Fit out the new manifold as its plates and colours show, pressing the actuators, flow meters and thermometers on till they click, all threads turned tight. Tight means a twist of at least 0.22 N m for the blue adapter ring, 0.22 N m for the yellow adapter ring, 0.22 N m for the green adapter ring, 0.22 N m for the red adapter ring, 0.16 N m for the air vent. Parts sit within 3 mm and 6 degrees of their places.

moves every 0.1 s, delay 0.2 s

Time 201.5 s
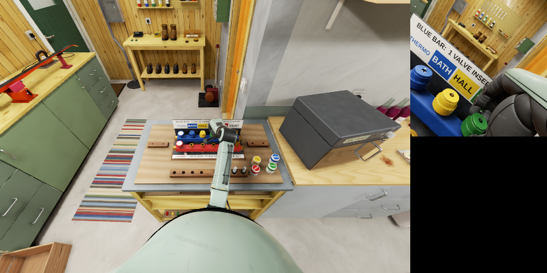C549 R510670411497595530490470595028t515532648i532577650m507579650r487550568e505657287 E507549

R499500500501517500500t512527492r500501500
R499499500501517500500
R499499501500517500500
R500500501500517500500t514527492i497487496
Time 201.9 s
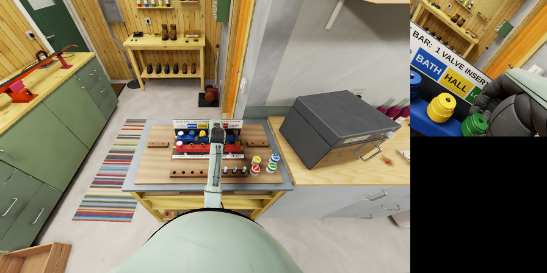C549 R510670411505595530513469594027t514532648i532577650m507580650r487551567e501658285 E507549

R500500500500517500500
R499499500500518500500
R499499500501518500500t516528492
R500500500501517500500
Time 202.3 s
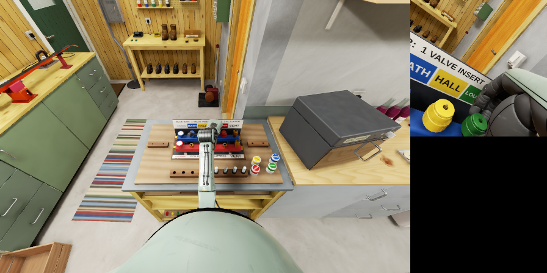C549 R510670411512595528536470588027t513532648i532577650m508579650r487552568e497657287 E507549

R500500500500517500500t518528491m500486494
R500499500500518500500
R499499501500518500500t519527491
R499499501501518500500
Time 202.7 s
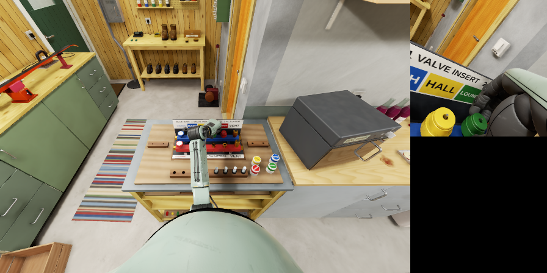C549 R510670411518595524556470577026t512533648i532577650m508580650r487552568e494655292 E507549

R499499500501519500500t521526492i496487496m499486494
R499499501501517500500
R497499502501510500500i496484495m499490496
hold
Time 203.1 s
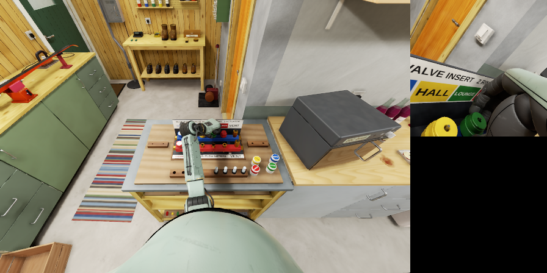C549 R510670411524595519573469560025t513533647i532579650m508577649r487552568e489651299 E507549

hold
R497498502501498500500t515519495i497488496m500493497
R497498502501493500500t505506499i499496499m500498499
R498498501501485501500t500499500i500501500m500501500
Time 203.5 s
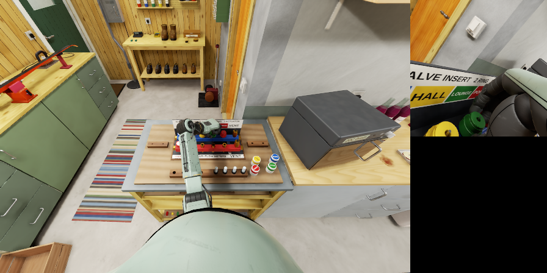C549 R510670411525595518576469557025t513533647i532579650m507577649r487552568e489651299 E507549

R499497501501478501500
R500496500501474500500m500501500
R502496499500472500500t501500500i500501500m500501500
R503496499500471501500t500498500i500503500m500503500
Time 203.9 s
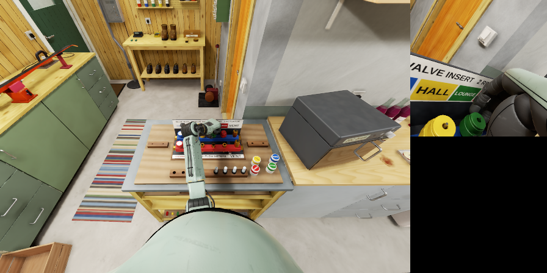C549 R510669411519595523559470575030t512530648i532580650m507579649r487552568e494655291 E507549

R507497499501472501500t502495500i500507500m501507500r500499503
R512497499501473500500t505492500i499508499m501509500r500499506
R514498500500474500500t506494501i499505500m501506501r500499506
R517498500500475501500t504498501i499502500r500499506
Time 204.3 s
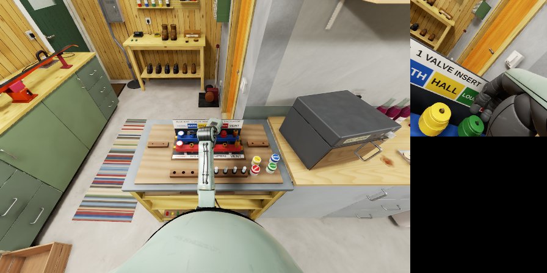C549 R511668411508595529523470592039t514527648i532585650m508584649r487551569e502657286 E507549

R523499500500475501500r500498505
R528501500500476501500r500498505
R527503500500479501500
R521505500500484501500
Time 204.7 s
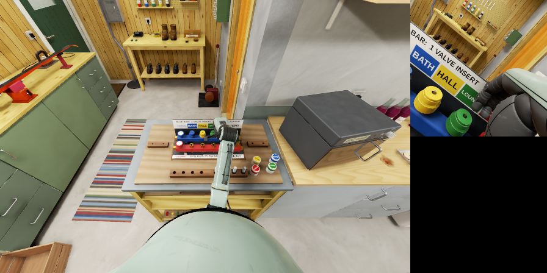C549 R519667411497595530487469594047t519523649i531589650m508588650r487549577e511655290 E507549

R512506500500491500500
R506506500
hold
hold
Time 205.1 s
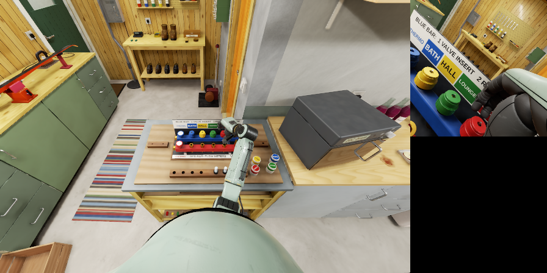C549 R526669411490595529468469590046t519523649i531589650m508588650r487548579e517652293 E507549

hold
Rt501501500i500499500m500499500
R500500500500502500500t501505500i500495500m500496500
R499500500500504500500t500508500i500492500m500492500
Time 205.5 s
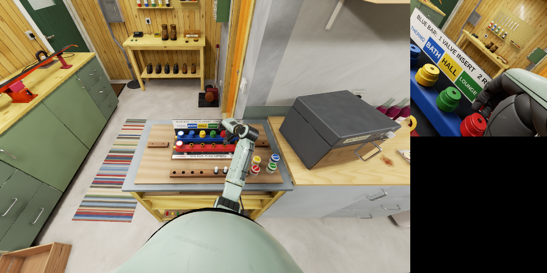C549 R527670411490595529468469590046t519523649i531589650m508588650r487548579e517652293 E507549

R499501499500504500500t500510500i500490500m500490500
Rt500500499i500494500m500494500
R500500500500502500500t501501499i499499499m500499499
Rt502512497i499495498m499494497r500500499
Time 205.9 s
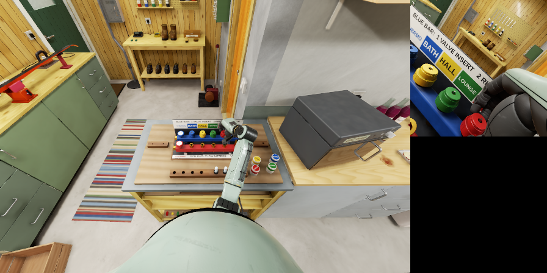C549 R527670411492595530473469591032t519529649i531581650m508581651r487548579e516653292 E507549

R500500500500502500500t502524494i498490497m499490496r500500496
Rt503530491i498486496m499486495
R500499500500504500500r500500496
R500499501500507500500i498486496r500500497
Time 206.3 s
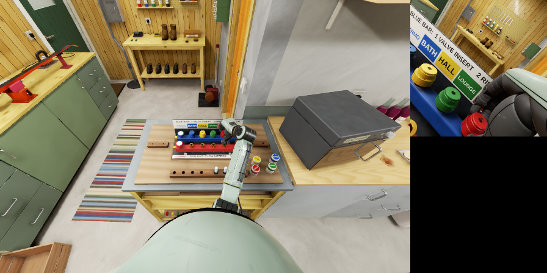C549 R527670411492595530475469592030t519531648i531580650m508580649r487548577e515654292 E507549

R499499500501511500500r500500497
R499499500501515500500r500501497
R499499500501516500500r500501497
R499499500501516500500
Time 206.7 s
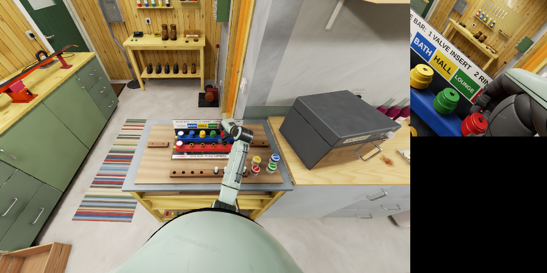C549 R527670411496595530487470594029t518532648i531579650m507579650r487548573e512655289 E507549

R499499500500516500500r500501497
R499499501500516500500
R499500501501516500500
R499500500501516499500r500502499
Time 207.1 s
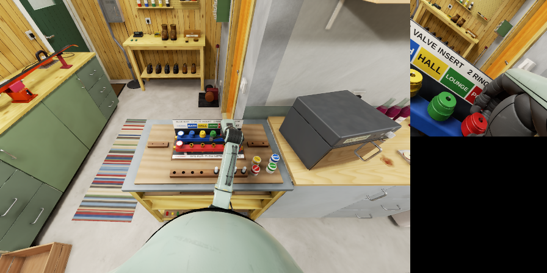C549 R527670411503595530511470595028t518531648i531579650m507579650r487550569e507657287 E507549

R499499500500515499500
R500499501500515500500
R500499501501516500500
R499499500501516499500
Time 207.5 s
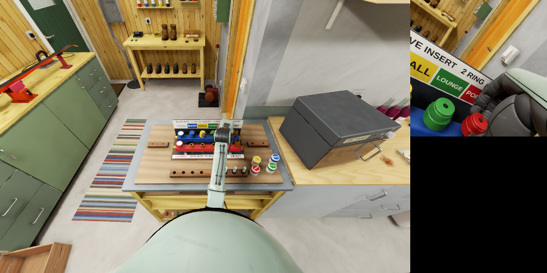C549 R526670411511595528532470590028t518531648i531579649m507579650r487552568e504657287 E507549

R499500501500516499500
R500499501500516500500
R500499500500516500500
R500499500500515499500
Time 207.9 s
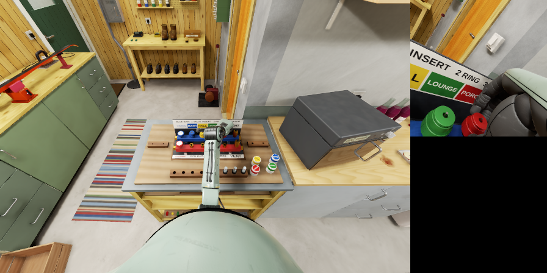C549 R526670411517595525553470579028t517532648i531578649m507579650r487552568e500656291 E507549

R500499500501509499500t507528492
hold
R501499499500501500500
hold
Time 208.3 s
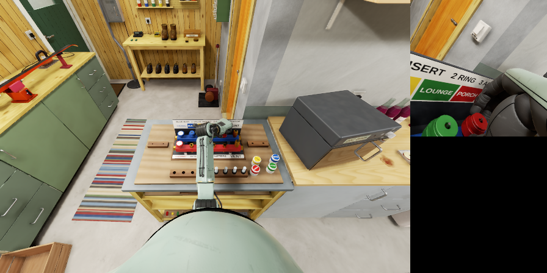C549 R526670411522595522566469569028t516532648i531578649m508579650r487552568e498654293 E507549

hold
R501499500500507500500
R500500500500514500500
R500500501501517499500
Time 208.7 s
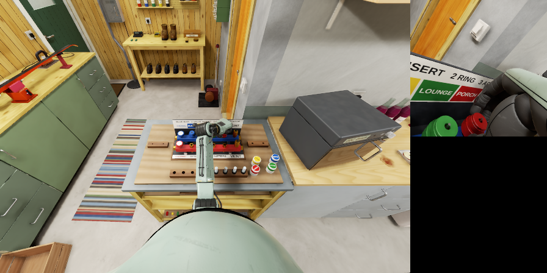C549 R526670411522595521567470568028t517532648i531578649m508579650r487552568e497653295 E507549

R500499501501517499500
R500499500500511500500t509528491m500487494
hold
hold
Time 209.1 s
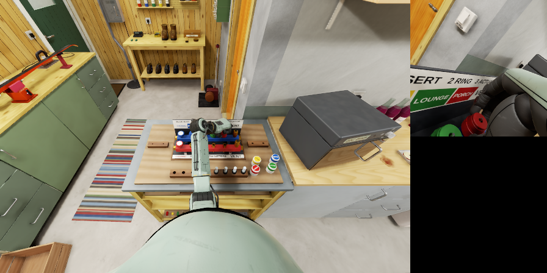C549 R526670411526595516581469551028t516532648i531578649m508580650r487552568e495650301 E507549

R501499499501499499500t508521494i498491497m499489496
R501499499501497499500t502507499i499497499m500496499
R501499499500492500500t499500500i500501500m500501500
R502500498500485500500t499500500
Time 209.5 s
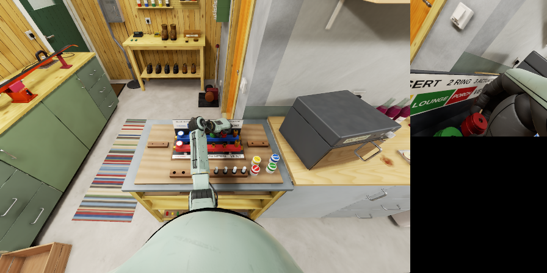C549 R526670411526595516580469551028t516531648i531578649m508580650r487552568e495650300 E507549

R502500498500476500500t500500499m500501500
R502500498500469500500i500501500m500501500
R501500498501468500500t499499500i500502500m500503500
R501500498501470501500t500494500i500507500m500506500r500499503
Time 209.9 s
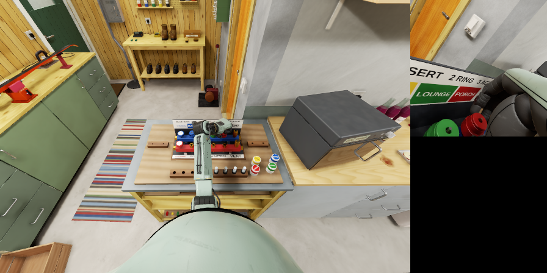C549 R526670411521595522563470571033t516529648i531580650m508581650r487552568e499655292 E507549

R502500499501472501500t502493501i499507500m500506500r500499506
R502500500501473500500t503496500r500499506
R502500499501473500500m500502500r500499506
R502500499500472501500t501501500i500501500r500498505
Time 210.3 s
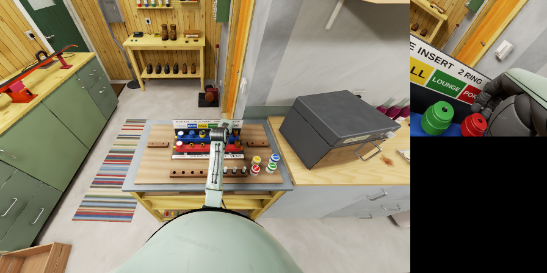C549 R526670411509595529527470591045t517523648i531587650m508587650r487551572e506657287 E507549

R502500500500471501500r500498505
R503500500500470501500
R503500500500473501500t501500500
R501499501501484501500
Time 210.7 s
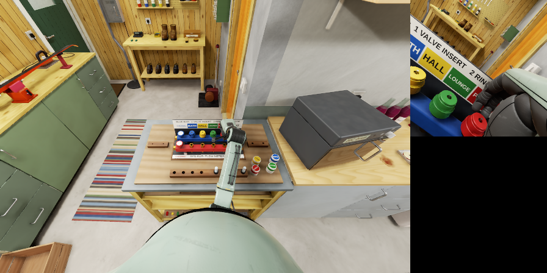C549 R527670411497595530487470594046t519524648i531589650m508589650r487548579e514654291 E507549

R500499500
hold
hold
R499500500500502500500t500502500i500498500m500497500
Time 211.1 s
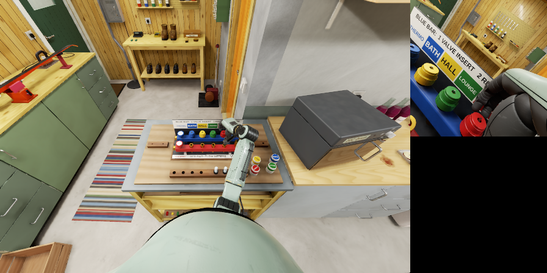C549 R527670411490595530469469590046t519523648i531589650m508588650r487548580e517653293 E507549

R499500500500503500500t500505500i500495500m500494500
R499500500500503500500t500509500i500492500m500491500
R500500500500502500500t500511500i500490500m500495500
R500500500500502500500t500498500i500496500m500495500
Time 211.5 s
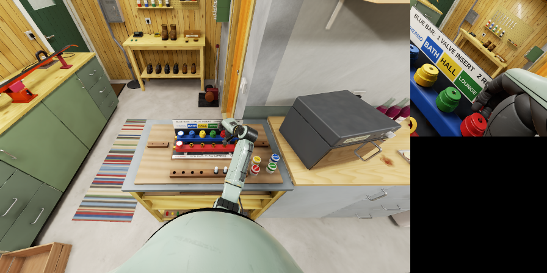C549 R527670411491595530472469591039t520527648i531585650m508584650r487548580e516653292 E507549

Rt500501500i500501500m500498500
R500500500500501500500t501512497i499496498m500493497r500500498
R500500500500502500500t502524494i499490498m500490496r500500496
R500500500500505500500i499490498m500490496
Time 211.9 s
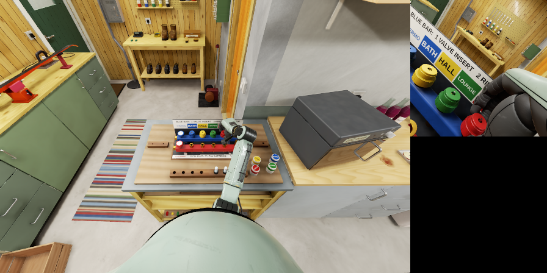C549 R527670411492595530474469591034t519528649i531581650m508581651r487548580e515654292 E507549

R499499500500507500500t502521495r500500496
R499500500500511500500m499489496r500500497
R499500500500514500500r500500497
R499500500500515500500t504522494i498491497r500501497
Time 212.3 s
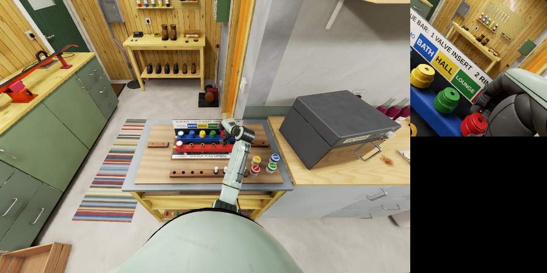C549 R527670411494595530482470593030t518531648i531579650m508580650r487548574e513655290 E507549

R499500500501516500500t506524493i498489497m500487495r500501497
R499499500501516500500t508527492i498489497m500486495r500501497
R499499500500515500500t510528491i498488496m499485494r500501497
R499499500500516500500
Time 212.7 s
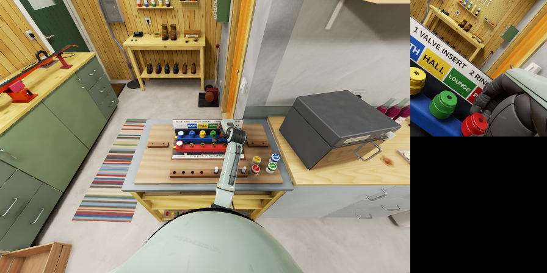C549 R527670411501595531504469595028t514532648i531578649m508580650r487549571e509657287 E507549

R499499500500516499500t512528492r500501498
R499499500500516499500
R500499500501515500500
R500499500501510500500t514528491i497489497r499501500
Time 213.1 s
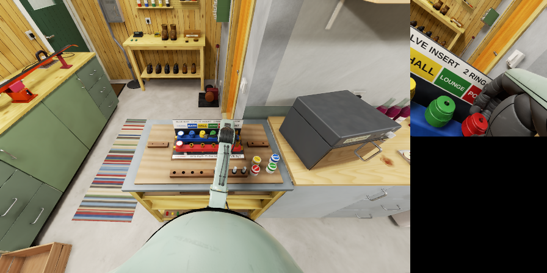C549 R526670411509595529525470592027t514532648i532577649m508580650r487551568e505657287 E507549

hold
hold
R501499500500507501500t516528491
R500499500500514501500
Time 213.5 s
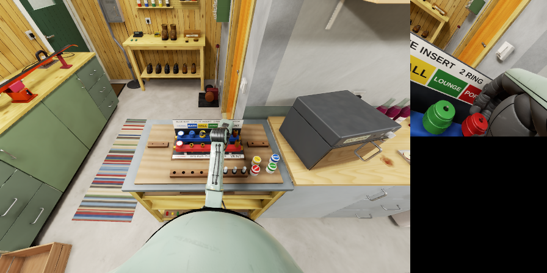C549 R526670411512595528534469589027t513532648i531577649m508580650r486552567e503657287 E507549

R500499500501516500500
R499499500501515500500t517528491i497488496
R500499500500510500500
Rt519528491m499484493
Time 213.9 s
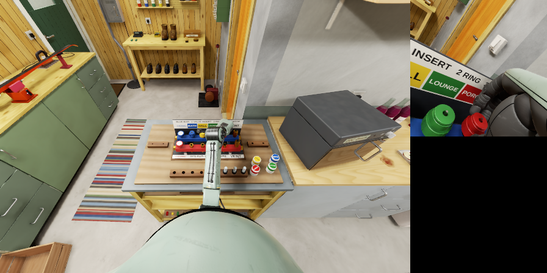C549 R526670411516595526549469582027t513533648i532578649m508580650r486552567e501656289 E507549

hold
R501499499501502500500
hold
Rt520528490
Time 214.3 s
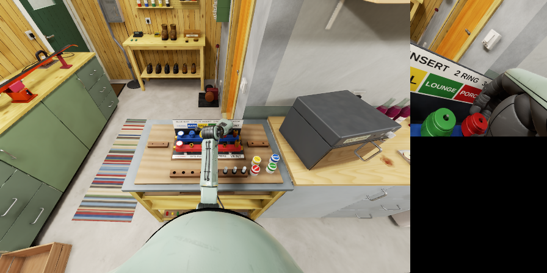C549 R526670411518595525553470579027t514533648i532578649m508580650r486552567e500656290 E507549

Rt515522494i497491497m499488495
R500499500t505507499i499497499m500496499
R500500500t499500500i500501500m500501500
Rt500499500
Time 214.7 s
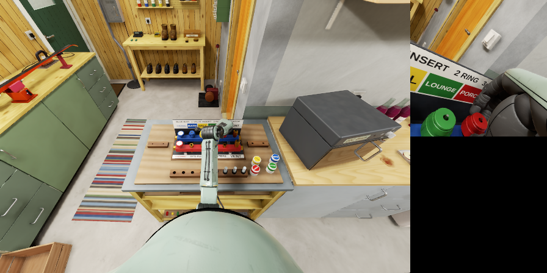C549 R526670411518595525553469579027t515532648i531578649m508580650r486552567e500656290 E507549

Ri500501500
R500499500t502500500i500501500m500501500
R499497500t502498500i500503500m500503500
R499490500t503493500i499507500m500506499r500499503
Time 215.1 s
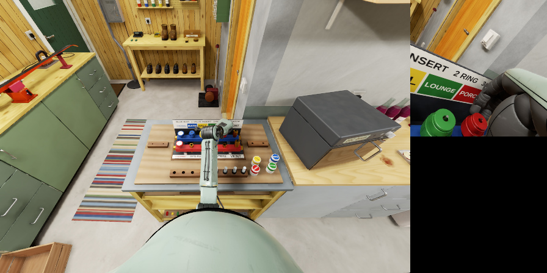C549 R526670411518595525554469578031t513530648i532580649m508582650r486552567e500656290 E507549

R500485500500499500500t505493500i499507500r500499506
R503482500500495500500t504497501i499504501r501499506
R508481499500489500500i500501500r501499507
R513481500500484500500r500499506
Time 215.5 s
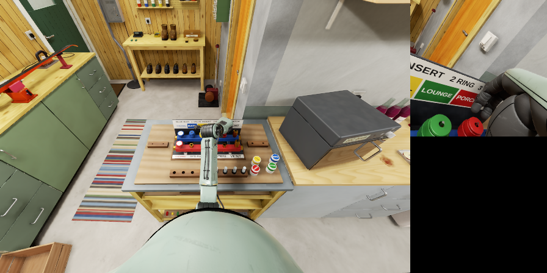C549 R526665411518595526553469579044t517524648i531587650m508587649r486551572e501655292 E507549

R516482500500480501500t501501500r500498505
R518485500500477501500
R518490500500476500500
R518497500500476500500
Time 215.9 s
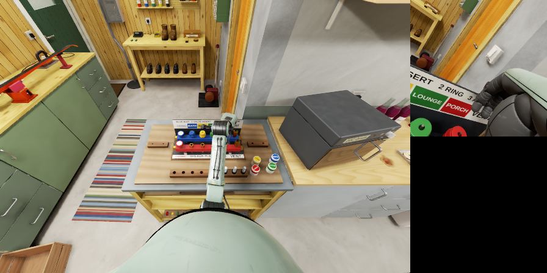C549 R531657411510595529531469590044t519525649i531587650m508588649r486549579e508654293 E507549

R520503500500476501500
R520508501500476501500
R519511501500477500500
R516510501500481500500
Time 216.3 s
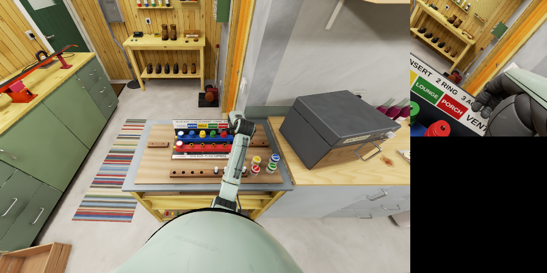C549 R539656411499595531496469595043t519525649i531587650m508588649r487548580e519651295 E507549

R512510500500485501500
R506515500500491501500
R501520500
R499519499
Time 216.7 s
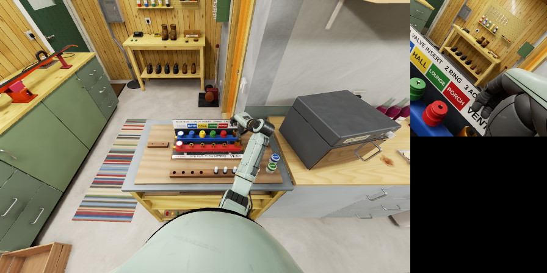C549 R545661412491595530471469590043t519525649i531587650m508588649r487548580e526647298 E507549

R500514499
R500507500
hold
R500501501m500499501
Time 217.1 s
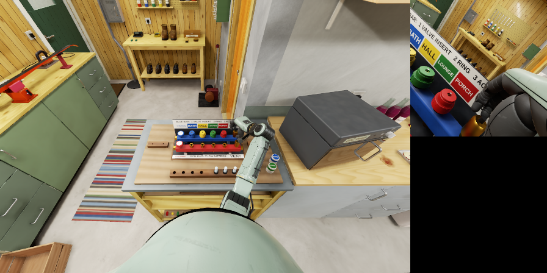C549 R545668412490595530470469590043t519525649i531587650m508588649r487548580e525649297 E507549

hold
Rt500502500i500499500
R500500500500502500500t500505500i500496501m500496500
R500500500500504500500t500509500i500493501m500493500
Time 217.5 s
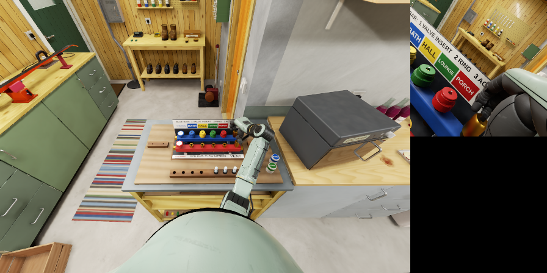C549 R545669412490595530470469590043t519525649i531587650m508587650r487548580e525649296 E507549

R500500500500504500500t500511500i500490500m500490500
R500499500500503500500t500511500i500489500m500489500
R500500501500502500500t500499499i500493499m500494499
R499500501500502500500t500503499i499498499m500498499
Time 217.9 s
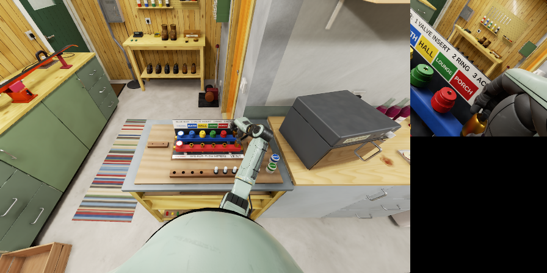C549 R545669412492595530474469592026t519533649i531578650m508578650r487548580e524650295 E507549

Rt501515496i498495498m500495497r500501498
R500500500500502500500t503527493i498491497m500490496r500500496
R500500500500505500500t504533489i498487496m499487494
R499500501500508500500r500500497
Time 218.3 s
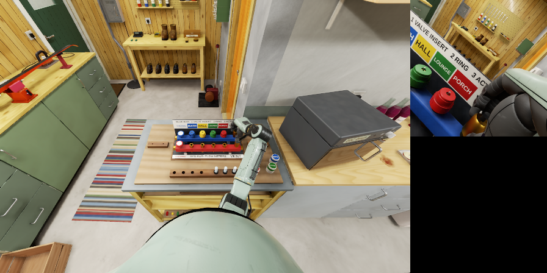C549 R545669411492595530477469592023t519533649i531575650m508575650r487549578e523650295 E507549

R499499501500512500500i498486495m499485493r500500497
R499499501500515500500m500485494r500500497
R499500501501517499500t508531490i498487496r500501497
R499500501501518499500t509531489r500501497
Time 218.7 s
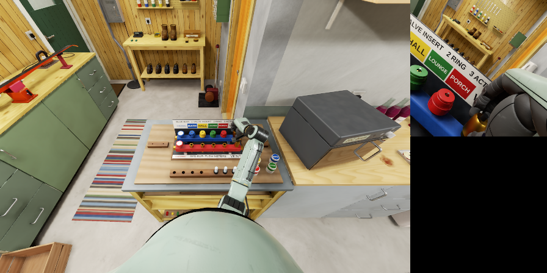C549 R545669411497595530490470595021t516535649i531574649m508576650r487548574e519652293 E507549

R500499501501518500500
R500500501501518500500t511531489r500501497
R500500501500518500500
R500499501500518500500
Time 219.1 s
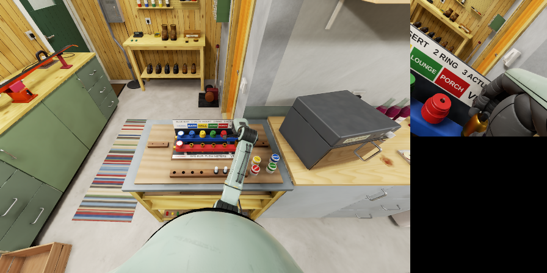C549 R545669412505595530515469594021t514535648i532573649m509576650r487549571e514655290 E507549

R500499501500518500500t513531490m498484493r500502498
R500499501501518499500
R500499501501518499500t515531489
R500499501500518500500
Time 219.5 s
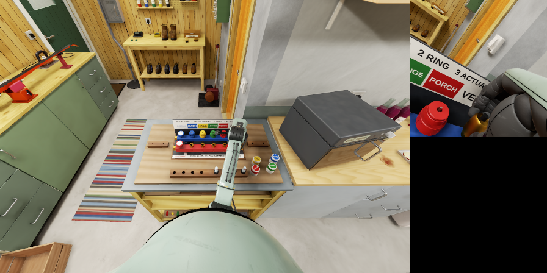C549 R544669412512595528538470587020t513535648i532573649m508575650r486551568e509655290 E507549

R500499501500518500500t517531489i496487495
R499499502500518500500
R499499502500518500500t519530489m500487494
R499499501501519499500
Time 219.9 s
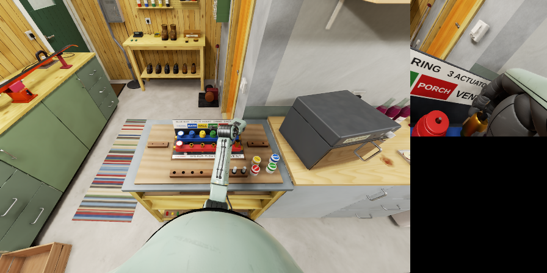C549 R544669411519595524559470575018t512536648i532573650m507574650r487552567e506654294 E507549

R500499501501519499500t522530489m500486493
R501498501500519500500
R501498500500519500500
R502498500500519500500t525529490i496488496m500483492
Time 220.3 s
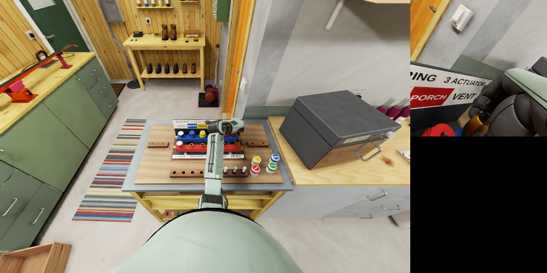C549 R544669412525595518576469557017t508538647i532572649m507576650r487552567e503650300 E507549

R500498502501519500500i496486495m500486494
R499498503501518500500i496484494m500489495
R497498504501511500500
Rt522529489i497482493m500494497
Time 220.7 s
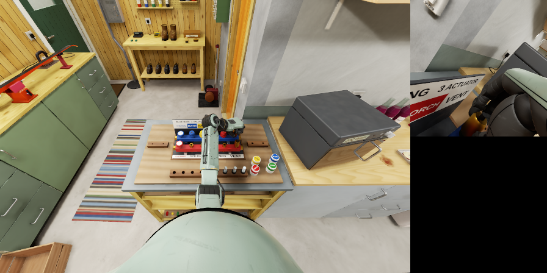C549 R545669411529595511588469535015t512537647i531575650m507568648r487552567e500645309 E507549

hold
hold
R498499503t512515496i498491497m500497498
R499500501t500499500i499500500m500499500
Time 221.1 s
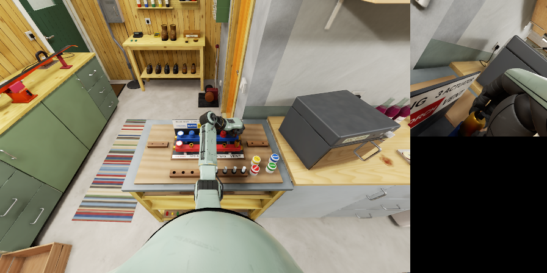C549 R544669411530595509590469530015t512538647i532575650m507568647r487552567e499645310 E507549

R499500501m500501500
R499499501t500499500i499500500
R499499500t502499500i500500499
R500496500t502499500i500501499m500501499
